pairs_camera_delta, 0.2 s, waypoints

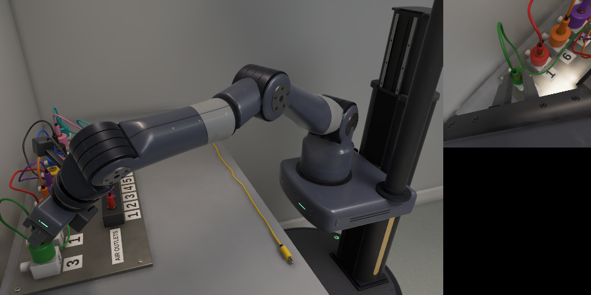R -297 142 582, -62 60 50, 24 -47 85, 21. Base. Camera 498, 0 -88 -48

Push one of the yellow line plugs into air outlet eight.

position x=+2 y=-2 z=-2 rotation rx=+0.5 ry=-0.2 rz=-0.1 | base forward=+0 left=+0 turn_left=+0.0
